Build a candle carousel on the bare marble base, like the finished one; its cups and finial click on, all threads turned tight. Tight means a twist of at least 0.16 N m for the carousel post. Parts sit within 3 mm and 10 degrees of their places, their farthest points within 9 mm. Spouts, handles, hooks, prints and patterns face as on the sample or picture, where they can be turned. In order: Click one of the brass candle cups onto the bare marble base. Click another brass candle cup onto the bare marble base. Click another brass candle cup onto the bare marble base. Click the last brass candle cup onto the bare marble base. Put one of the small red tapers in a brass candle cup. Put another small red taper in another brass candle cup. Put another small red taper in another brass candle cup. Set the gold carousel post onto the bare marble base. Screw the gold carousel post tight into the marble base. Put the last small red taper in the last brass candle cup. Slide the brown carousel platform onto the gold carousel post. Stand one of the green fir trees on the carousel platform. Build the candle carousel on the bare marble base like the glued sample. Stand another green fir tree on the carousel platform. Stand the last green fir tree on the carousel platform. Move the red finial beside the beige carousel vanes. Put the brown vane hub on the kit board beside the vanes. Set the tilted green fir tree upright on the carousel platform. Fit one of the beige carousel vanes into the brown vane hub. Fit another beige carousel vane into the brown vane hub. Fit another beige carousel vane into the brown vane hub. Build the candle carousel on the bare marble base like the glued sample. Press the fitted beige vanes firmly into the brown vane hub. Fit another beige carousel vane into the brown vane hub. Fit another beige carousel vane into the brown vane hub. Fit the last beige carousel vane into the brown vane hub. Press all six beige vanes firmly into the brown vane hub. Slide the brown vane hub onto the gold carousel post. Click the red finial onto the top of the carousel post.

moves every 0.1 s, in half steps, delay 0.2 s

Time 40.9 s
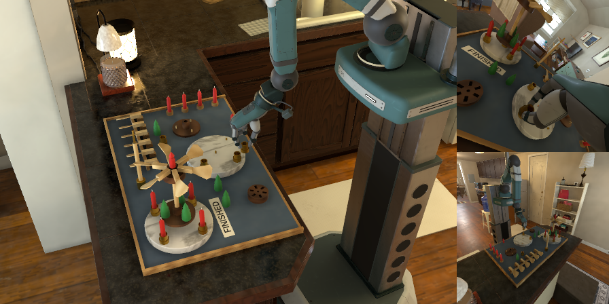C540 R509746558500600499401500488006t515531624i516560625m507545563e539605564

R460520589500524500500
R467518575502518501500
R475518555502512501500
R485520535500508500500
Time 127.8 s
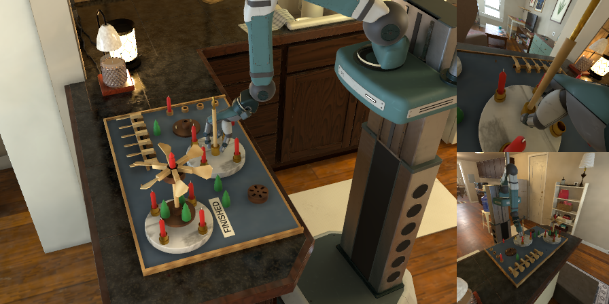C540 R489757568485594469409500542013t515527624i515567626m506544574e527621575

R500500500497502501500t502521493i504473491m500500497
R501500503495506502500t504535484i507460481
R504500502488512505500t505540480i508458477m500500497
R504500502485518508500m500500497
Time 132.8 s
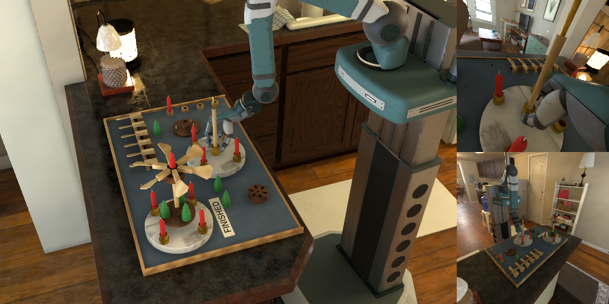C540 R489757568480591464413500549013t515527624i515568625m507544574e527623575

R503502504484516510500t500505499i500494499
R504502502483518512500t502521493i503478493m500500498
R504502502482518513500t504535484i506465484m500500497
R504502502482516513500t505539481i507462481m500500497
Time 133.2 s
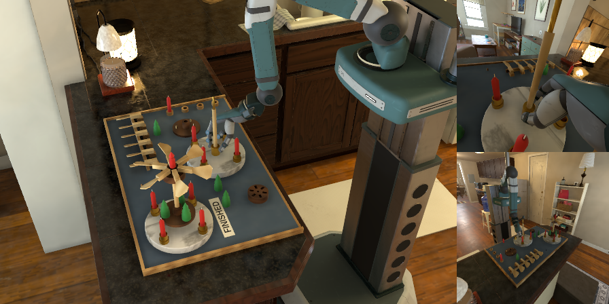C540 R490757568471586459418500557011t515529624i515567625m507544574e526625576

R503502504481516515500i507462481m500500497
R503502504481516515500t506538481m500500497
R503504504484512514500m500500497
R501502503490508511500i507461480m500500497
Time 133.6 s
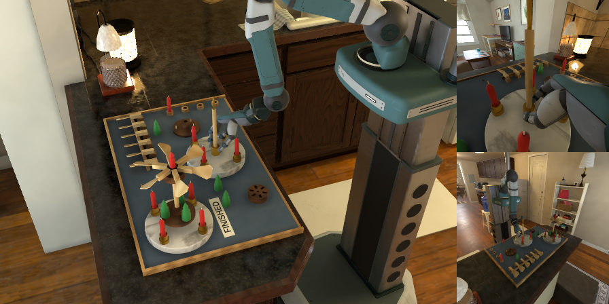C540 R490758568457576452425500567008t514532623i516566625m507544570e523631576

R500502504492506507500
R500502504m500500497
hold
Rt509537482m500500497
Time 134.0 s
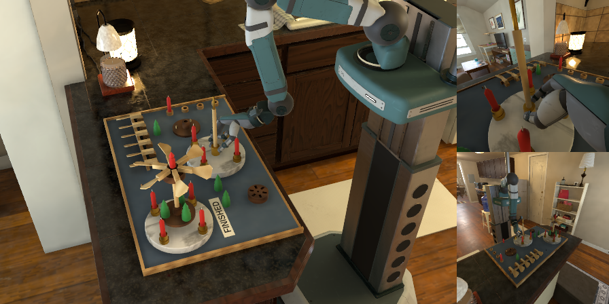C540 R490758568449570449429500571008t513532623i516566625m507544567e521637576

hold
Rt507529488i505469487m500501499
Rt502510497i501489497m500500501
Rt499499500i500501500
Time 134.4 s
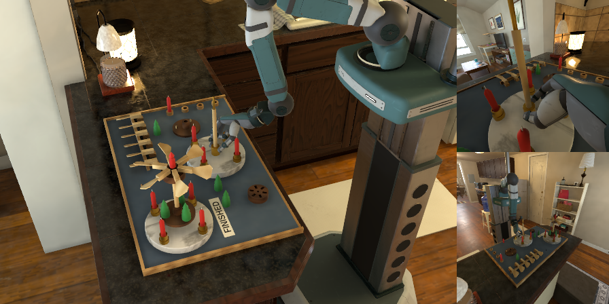C540 R490758568449570449429500571008t513532623i516566625m507544563e521637576

Rt499497500i500503500
Rt500496500i501505500
Rt501491500i500507500m500499505
Rt502490500i500503500m500500506
Rt502494501i499500500m500500506
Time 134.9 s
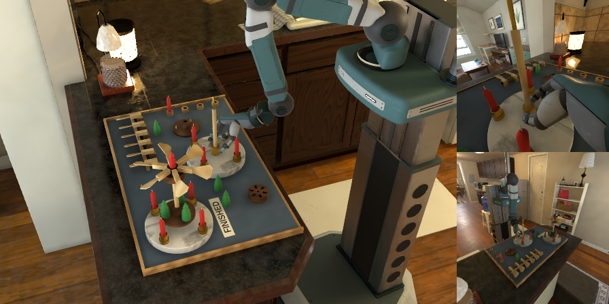C540 R490758568449569449429500571014t513528624i516570625m507544564e521637576

Rt501499501m500500505
hold
Rm500500503
hold
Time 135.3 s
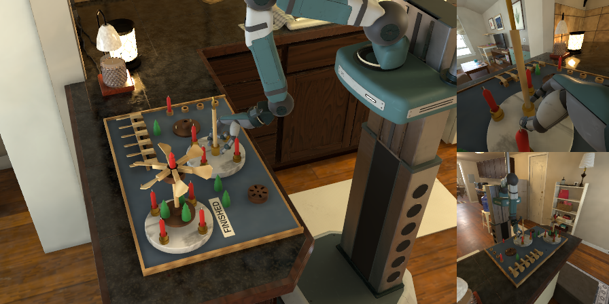C540 R490758568449569449430500571023t515520624i515573625m507543572e521637576

hold
R500500500504498497500
R498498499509494496500
R496498498516488490500
R496498498521484484500
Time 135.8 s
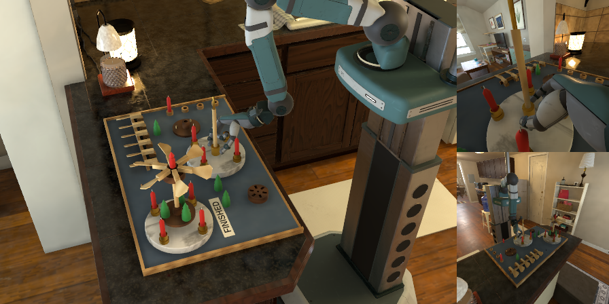C540 R490758568450571450429500570022t515521625i515573625m507543574e521637576

R495496497522480482500
R496496496525478481500
R497496496522478482500
R496496498520480483500t500506500i500495500
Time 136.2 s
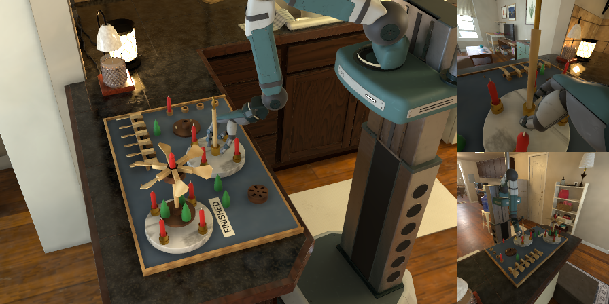C540 R490758568465583456420498560022t515521625i515573625m507543574e524630576

R496498498514486489500
R498498499508490493500t500505500i500495500
Rt500505500i500495500
Rt500505500i500499500
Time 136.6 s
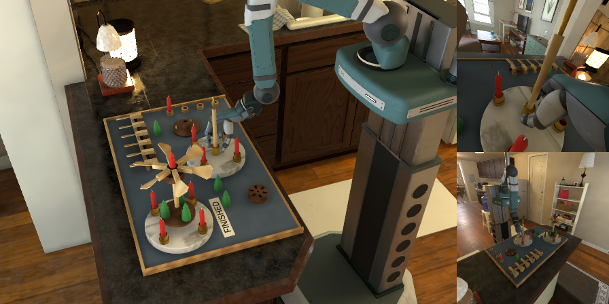C540 R489758568478591464413499549015t515526625i515569625m507543574e526624575

R500500500500500500500t500505500
Rt501507498i502490498m499500499
R499500502497504501500t502523491i504474491m500500497
R501500503494506504500t505536482i507461481
R502500501489512508500t505540479i507460478m500500497
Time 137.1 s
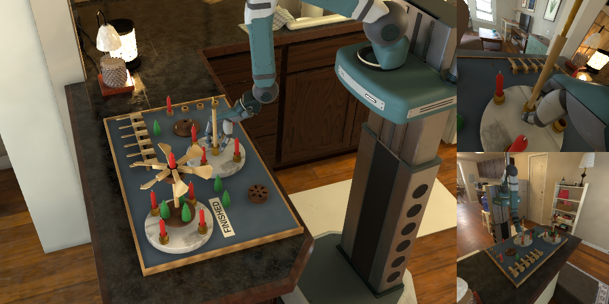C540 R489757568480591464413500549010t515530625i515567626m506543574e527623575

R504502502486516511500i508460479m500500497
R504502504483518512500m500500497
R504502504482518513500m500500497
R504502504482518513500t507539480m500500497
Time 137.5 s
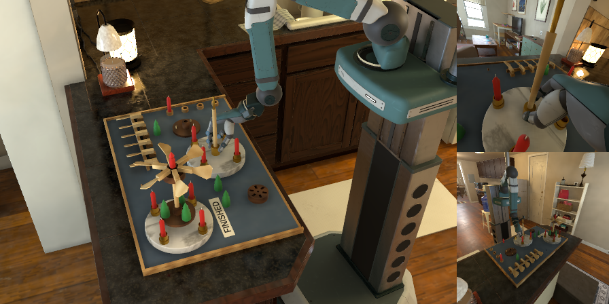C540 R489758567471586459417499556008t514531624i516566625m507543570e525625575

R504504504481516515500
R504504504481516515500t509538481i508459478m500500497
R504504506484514514500
R502504505487510512500
